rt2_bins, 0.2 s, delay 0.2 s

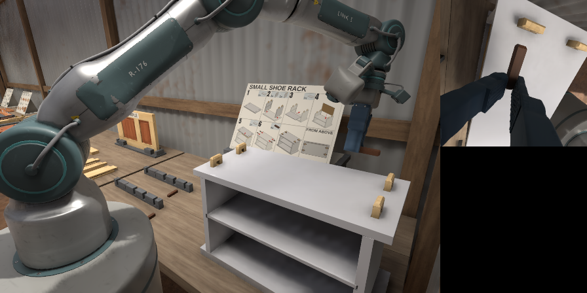R 407 -511 1144, -28 14 -95, -90 32 31, 11. Base. Camera -238 -419 1361, 88 34 -33, 34 -94 -5

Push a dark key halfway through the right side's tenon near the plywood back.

0 122 125 120 126 130 129 255 128 128 128
